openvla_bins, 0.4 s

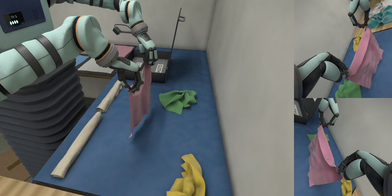R -50 -29 529, 4 81 58, 96 -18 19, 0, tips 13 37 102, 17 48 104, 3 46 104. L 4 -135 682, 3 83 56, -71 -38 59, 0, tips 13 -35 103, 18 -47 105, 3 -45 104. Base. Camera 527, 0 -81 -58

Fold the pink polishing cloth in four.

92 106 130 128 126 131 0 128 128 128 128 128 128 128 128 128 90 105 130 130 127 130 0 128 128 128 128 128 128 128 128 128 128 128 128
